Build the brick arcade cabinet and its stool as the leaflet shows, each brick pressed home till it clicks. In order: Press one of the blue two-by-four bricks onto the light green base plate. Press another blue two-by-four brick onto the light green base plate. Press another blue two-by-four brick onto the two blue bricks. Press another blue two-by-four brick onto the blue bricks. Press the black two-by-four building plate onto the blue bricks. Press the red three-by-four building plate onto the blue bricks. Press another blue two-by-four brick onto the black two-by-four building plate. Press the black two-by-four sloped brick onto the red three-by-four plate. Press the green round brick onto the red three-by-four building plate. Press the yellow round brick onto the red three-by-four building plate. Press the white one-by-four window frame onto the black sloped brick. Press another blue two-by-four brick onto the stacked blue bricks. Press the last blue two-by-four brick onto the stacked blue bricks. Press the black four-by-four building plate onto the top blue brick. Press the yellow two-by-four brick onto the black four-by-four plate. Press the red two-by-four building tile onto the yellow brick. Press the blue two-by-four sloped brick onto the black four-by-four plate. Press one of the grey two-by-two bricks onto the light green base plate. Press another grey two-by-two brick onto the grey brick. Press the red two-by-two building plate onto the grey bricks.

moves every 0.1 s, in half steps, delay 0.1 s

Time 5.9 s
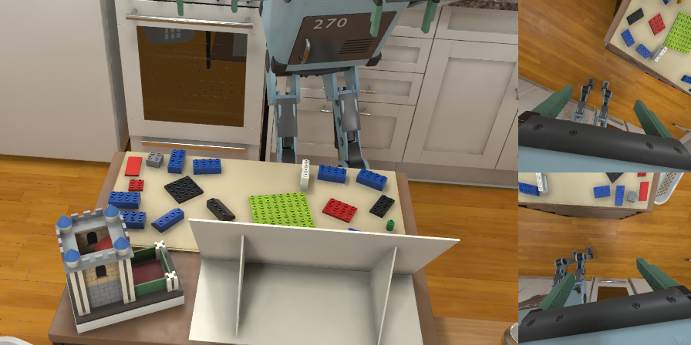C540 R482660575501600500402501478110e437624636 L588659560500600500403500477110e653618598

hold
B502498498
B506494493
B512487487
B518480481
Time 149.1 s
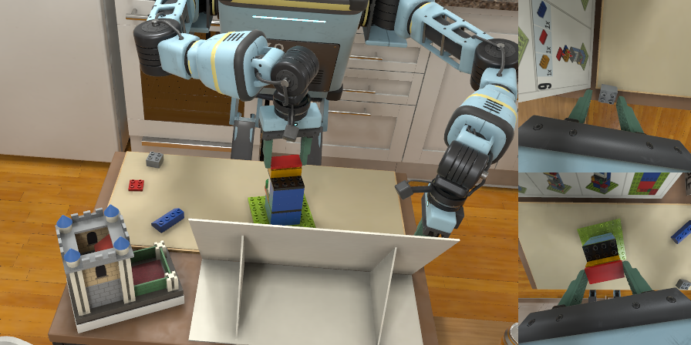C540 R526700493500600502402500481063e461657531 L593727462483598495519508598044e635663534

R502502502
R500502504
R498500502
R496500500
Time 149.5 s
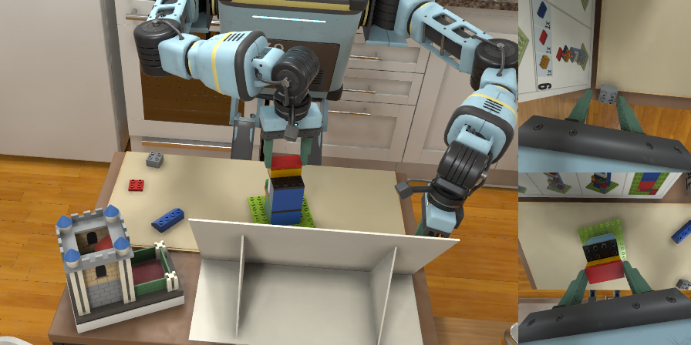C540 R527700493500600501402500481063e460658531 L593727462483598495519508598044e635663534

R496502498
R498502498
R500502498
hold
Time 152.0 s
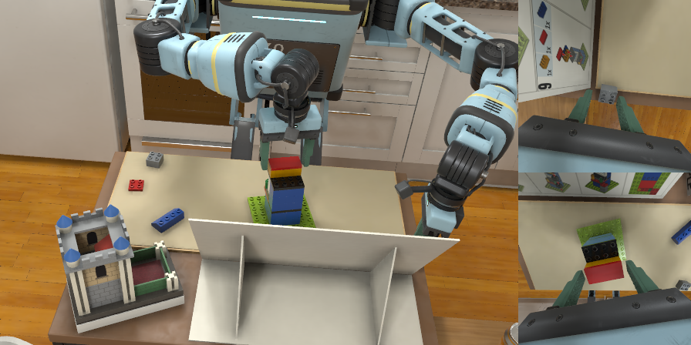C540 R526701493499600502402500481075e461657531 L593727462483598495519509598044e635663534

R496476500500500498503
R474470494498494498500
R443474488498486500500
R413484482500478500500
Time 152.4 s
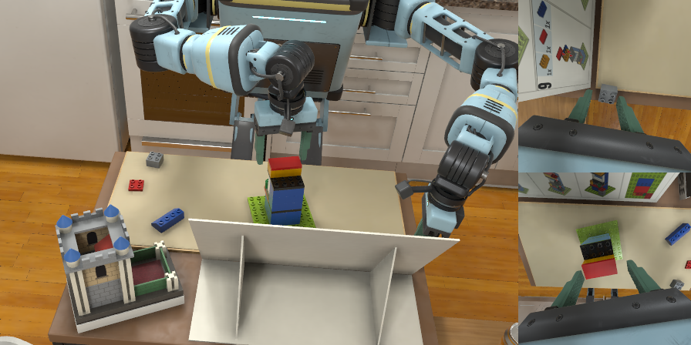C540 R518695491500600501404500474078e456655532 L593727462483598495519509598044e635663534

R391496477500474500500
R383518476500468500500
R387538478500466498500e414520524
R393556479498464500500
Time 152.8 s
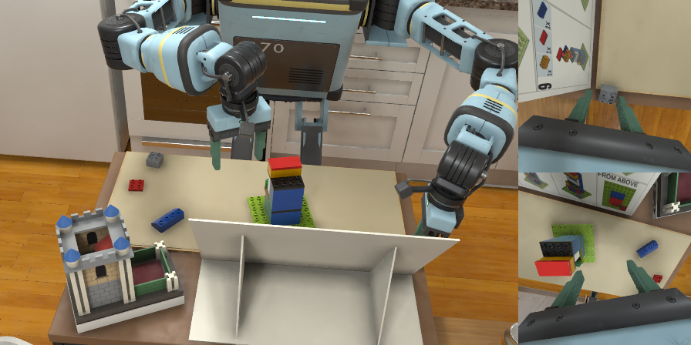C540 R493700486501600501413501452078e438658536 L593728462483598495519508598044e635663534

R401570481498464500500
R411580486500466500500
R419586489500470500500
R432576491498476500500
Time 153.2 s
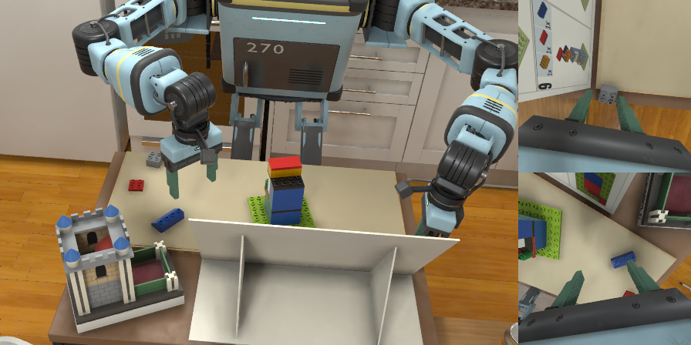C540 R476716484501600500425501433078e425667542 L593727462483598495519509598044e635663534

R446562492498482500500
R462542495498488500500
R478526499500494500500e487506511
R490512499500498500500e494498506
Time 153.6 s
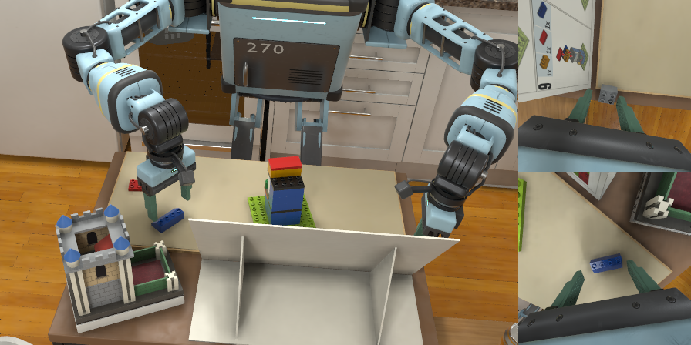C540 R467726483501600500432500426078e420671546 L593727462483598495519508598044e635663534

hold
hold
hold
hold
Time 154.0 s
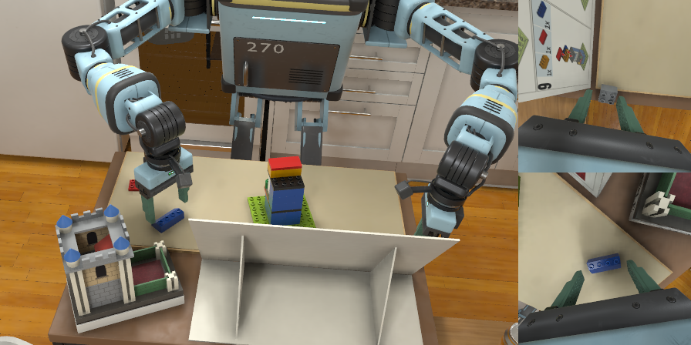C540 R467726483501600500433500426078e420671546 L593727462483598495519508598044e635663534

R500506500
R500514498
R500526498500500502500
R500532500
R500526500502500502500
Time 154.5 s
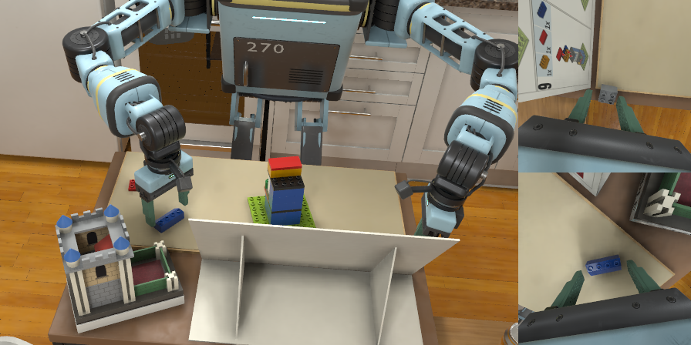C540 R467731483500600499433500426078e421673545 L593727462483598495519508598044e635663534

R498518500502500502460
R500508500500500500460
R500504500500500500460
R500500500500500500490
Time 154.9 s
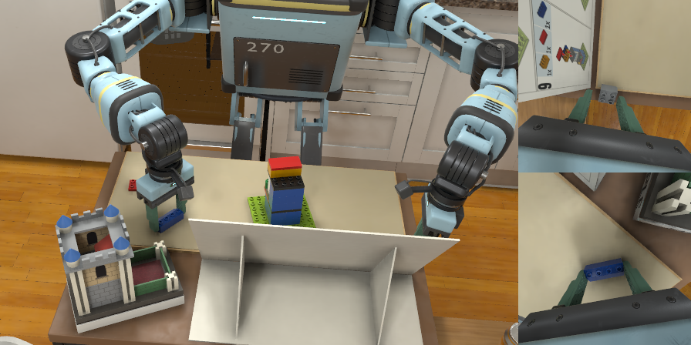C540 R467733483500600500433500426062e421675545 L593727462483598495519509598044e635663534

R500500500500500500490
R500490500500500500490
R502478498500496500500
R514466495500482500500
R529458492500466500500
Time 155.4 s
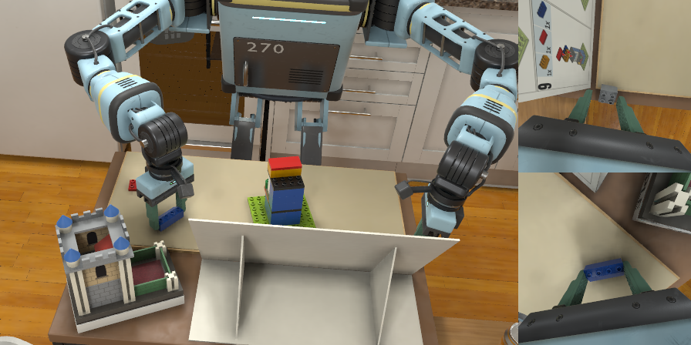C540 R467730482500600500435500424062e422673544 L593727462483598495519508598044e635663534

R545454489500452500500
R553452488500442500500e540472477
R555456486500438500500e544470477
R555458486500436500500
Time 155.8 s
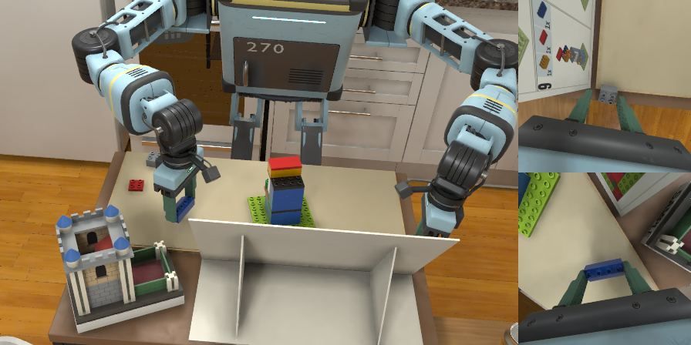C540 R477720480499600500468500405062e430667540 L593727462483598495519509598044e635663534

R553464488500436500500
R553464486500434498500
R551466485500436498500
R549464487498436500500
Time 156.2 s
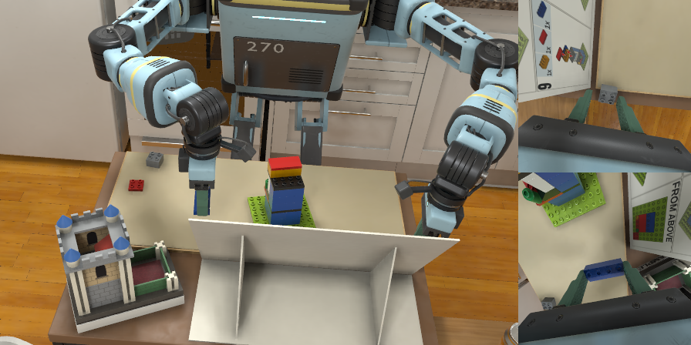C540 R489712477500600501516501401062e440664535 L593727462483598495519508598044e635663534

R549466489498434500500
R549466489500434500500e551474487
R551468491500436500500e553474490
R553468494500436500500e555478492
